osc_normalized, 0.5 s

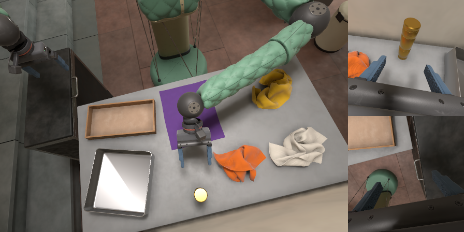R 496 -549 246, 0 0 -100, 0 -100 0, 110. L 949 -84 133, 80 -12 -59, -14 -99 1, 85. Base. Camera 1028 -109 830, -36 -2 -93, 21 97 -10

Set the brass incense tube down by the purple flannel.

[0.002, -0.002, -0.002, 0.000, 0.000, 0.000, -1.00, 0.477, -0.049, -0.205, -0.031, -0.344, -0.031, -0.46, 0.000, 0.000, 0.000]
